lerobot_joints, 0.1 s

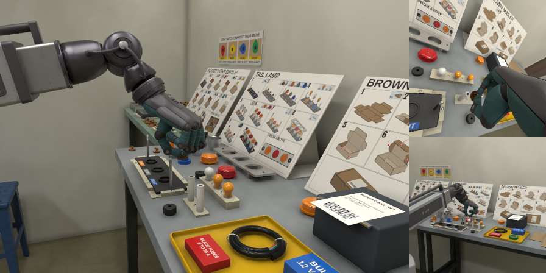R joints -16 102 40 -19 -69 32, 653 126 95, 1 0 -100, 97 -25 1, 0, tips 17 39 103, 20 52 102, 7 32 72, -8 28 66, -17 30 58. Torso joints 510. Base. Camera 638 -459 282, 10 97 -23, 100 -9 3
{"j1.pos": -15.7, "j2.pos": 101.6, "j3.pos": 40.4, "j4.pos": -18.8, "j5.pos": -69.1, "j6.pos": 31.7, "grip.pos": 0, "thumb_x.pos": 17.4, "thumb_y.pos": 39.3, "thumb_z.pos": 103.3, "index_x.pos": 19.9, "index_y.pos": 51.7, "index_z.pos": 102.2, "middle_x.pos": 6.7, "middle_y.pos": 32.0, "middle_z.pos": 71.9, "ring_x.pos": -7.8, "ring_y.pos": 28.3, "ring_z.pos": 66.3, "little_x.pos": -16.9, "little_y.pos": 30.4, "little_z.pos": 58.2, "t1.pos": 509.7, "forward.pos": 0.0, "left.pos": 0.0, "turn_left.pos": 0.0}

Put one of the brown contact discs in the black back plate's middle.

{"j1.pos": -16.7, "j2.pos": 101.6, "j3.pos": 38.6, "j4.pos": -18.4, "j5.pos": -68.8, "j6.pos": 31.0, "grip.pos": 0, "thumb_x.pos": 18.2, "thumb_y.pos": 43.4, "thumb_z.pos": 101.1, "index_x.pos": 20.3, "index_y.pos": 48.2, "index_z.pos": 100.1, "middle_x.pos": 6.6, "middle_y.pos": 32.0, "middle_z.pos": 71.7, "ring_x.pos": -7.9, "ring_y.pos": 28.4, "ring_z.pos": 65.0, "little_x.pos": -16.5, "little_y.pos": 30.3, "little_z.pos": 59.2, "t1.pos": 509.7, "forward.pos": -0.3, "left.pos": 0.1, "turn_left.pos": 0.0}
